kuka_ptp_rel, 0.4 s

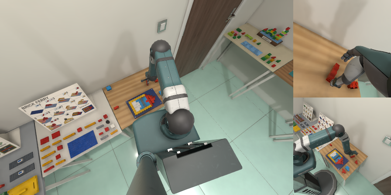R joints 4 73 98 -28 5, 608 -20 63, 2 5 -100, 99 -14 1, 77, tips 15 0 124, 21 93 125, 4 93 125. Torso joints 825. Base. Camera -2 157 994, 40 -11 -91, -27 -96 0

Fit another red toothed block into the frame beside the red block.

PTP_REL {A1 -0.01, A2 5.16, A3 -4.55, A4 -0.62, A5 0.01}
